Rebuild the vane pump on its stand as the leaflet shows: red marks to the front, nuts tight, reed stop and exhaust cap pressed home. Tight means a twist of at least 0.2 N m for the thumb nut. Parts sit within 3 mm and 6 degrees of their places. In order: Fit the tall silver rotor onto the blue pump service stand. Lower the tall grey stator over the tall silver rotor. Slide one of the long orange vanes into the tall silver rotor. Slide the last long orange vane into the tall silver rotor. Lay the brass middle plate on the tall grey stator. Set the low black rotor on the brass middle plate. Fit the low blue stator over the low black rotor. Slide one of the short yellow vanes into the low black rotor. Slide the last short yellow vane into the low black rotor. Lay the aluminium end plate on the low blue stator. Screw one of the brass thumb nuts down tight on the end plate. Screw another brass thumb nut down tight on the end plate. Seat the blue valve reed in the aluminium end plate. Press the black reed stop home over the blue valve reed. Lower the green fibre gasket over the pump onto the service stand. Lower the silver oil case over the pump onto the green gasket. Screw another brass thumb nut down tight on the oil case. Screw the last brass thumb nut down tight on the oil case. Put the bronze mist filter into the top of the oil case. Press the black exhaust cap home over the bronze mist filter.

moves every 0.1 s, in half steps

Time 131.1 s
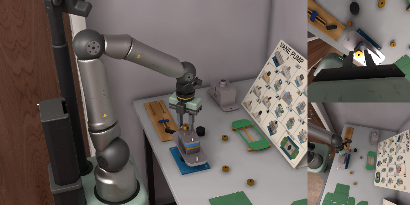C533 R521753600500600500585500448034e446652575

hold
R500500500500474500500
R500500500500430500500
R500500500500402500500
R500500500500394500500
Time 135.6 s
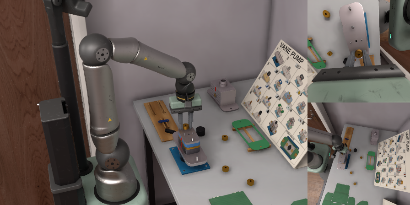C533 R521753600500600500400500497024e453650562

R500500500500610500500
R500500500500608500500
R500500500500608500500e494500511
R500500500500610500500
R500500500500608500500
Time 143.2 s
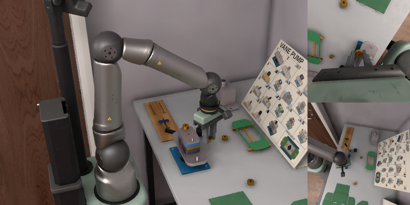C533 R540751577500600500430500429024e462650565

R456476515500402500500
R453476516500404500500
R454482515500424500500
R456492513500452502500
R469506510500476502500e473504500
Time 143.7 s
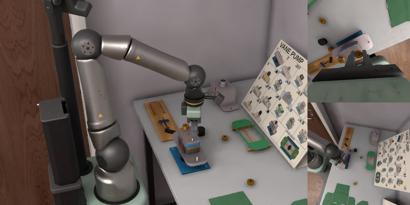C533 R527747582500600500490500401024e445652576

R485518505e497498487
R496516501e506496489
hold
hold
R500504500
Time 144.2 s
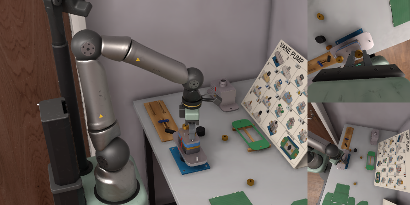C533 R526749582500600500491500400024e445652574

R500508500e505498487
R500510500e508496483
R500512500e509496486
R500514500
R500512500
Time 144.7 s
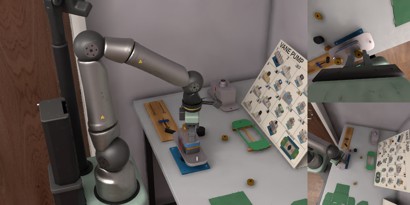C533 R526753582500600500491500400024e447651571

R500508500
hold
hold
R500506500500546500500
R500506502500592500500
R500506502500608500500e494506527
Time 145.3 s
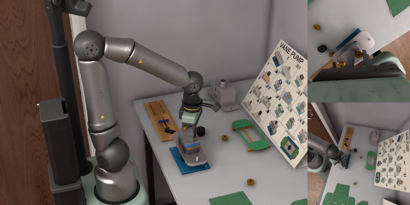C533 R526753582500600500459500409024e447651572

R500506500500610500500
R500506500500610500500e494508538
R500506500500610498500
R500506500500610500500e493514552
R500504500500610500500
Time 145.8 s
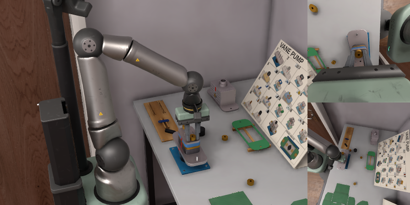C533 R526753582500600500401500490024e445654583

R500504500500610500500e495524571
R500504500500610500500
R500504500500610500500e498536584
R500504500500610500500
R500504500500610500500e507552590
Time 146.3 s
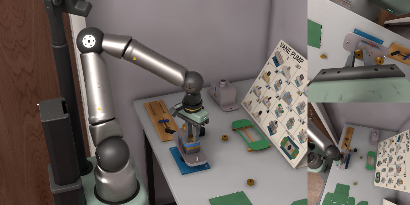C533 R526753582500600500441500581024e444663603

R500504500500610500500
R500504500500610500500e516562587
R500504500500610500500
R498506500500612502500e524570577
R498506500500610500500e529576572
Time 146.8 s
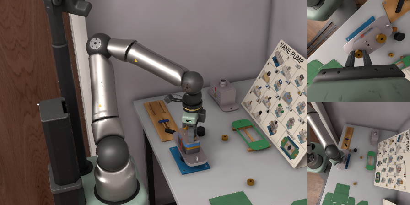C533 R526753582500600500540500592024e448679626

R498504500500610500500
R498504500500610500500e534576559
R498506500500610500500
R498506500500610500500e541578546
R498506500500610500500e532560532
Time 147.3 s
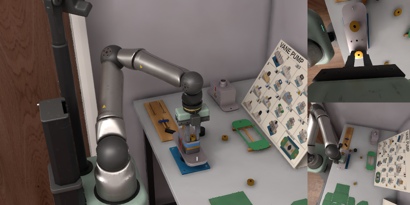C533 R526753582500600500599500512024e458699641

R498506500500610500500e512522511
R498506500500610500500e503510505
R500506502500602500500e502508502
R500506502500564500500
hold
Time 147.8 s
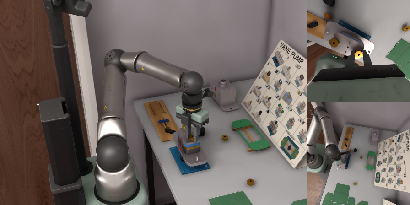C533 R526753582500600500571500430024e459703643

R500504500500504500500
hold
R500506500500500500510
hold
hold
